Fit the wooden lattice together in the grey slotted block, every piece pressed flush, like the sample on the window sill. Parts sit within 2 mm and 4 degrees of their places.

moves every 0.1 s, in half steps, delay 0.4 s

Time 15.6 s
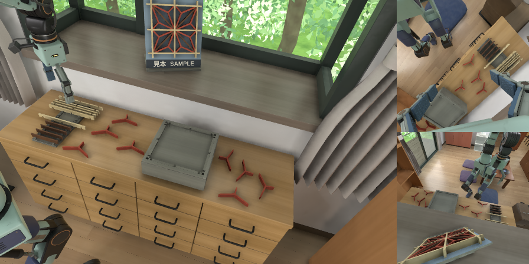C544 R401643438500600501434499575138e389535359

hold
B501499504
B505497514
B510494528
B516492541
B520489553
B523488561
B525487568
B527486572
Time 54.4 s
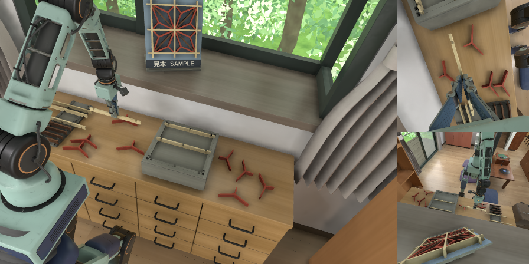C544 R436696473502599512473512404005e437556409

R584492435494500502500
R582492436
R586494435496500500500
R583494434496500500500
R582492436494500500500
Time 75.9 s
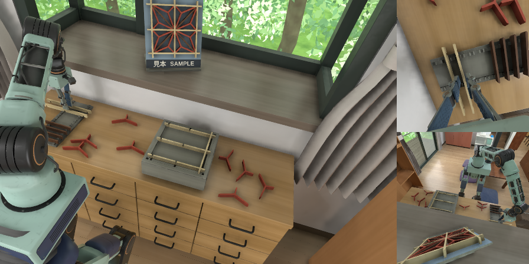C544 R367718507499600500473500404018e398598440

R500506500
hold
hold
R499500498500500500482
hold
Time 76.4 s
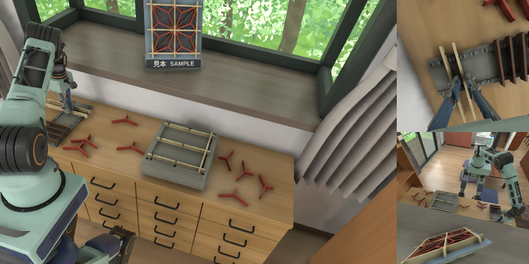C544 R367722507499600501473500404018e398601441

hold
hold
hold
hold
hold
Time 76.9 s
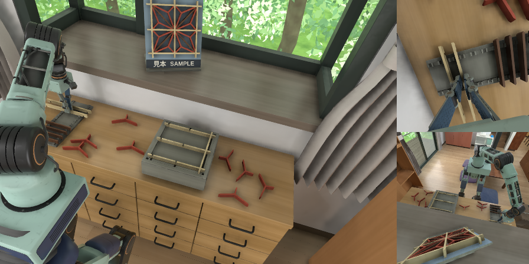C544 R367722507499600501473500404005e397601441

hold
R500478500
R504454498
R515430494500504500500
R532422483500510500500
R559436469500520500500
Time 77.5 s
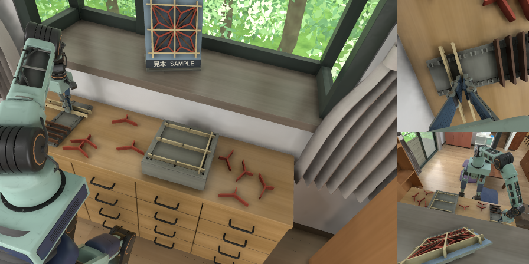C544 R367721507499600501473500404005e398599441

R585464459497528499500
R594482455497530499500
R597486452498530501500
R597488452498532501500
R596490454497532499500
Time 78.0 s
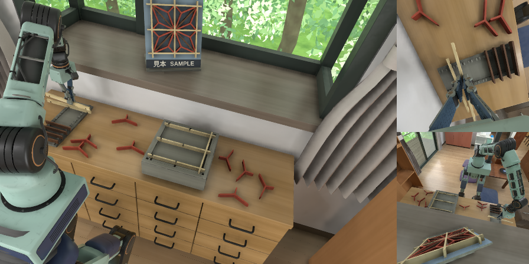C544 R380704501500600502460501408005e406581435

R597490452497530499500
R597490452497532499500
R597490452500532500500
R597490452500532500500
R600488453499532498500
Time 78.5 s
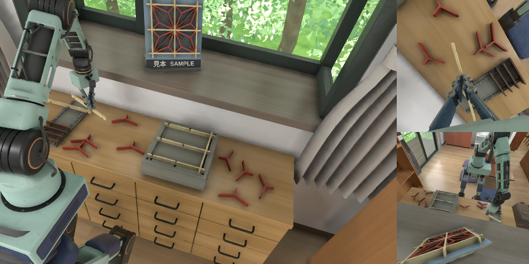C544 R404701490500600501437501422005e416570428

R596490454497530499500
R595490452498530501500
R597490452500532500500
R597488452499532498500
R596490454497532499500
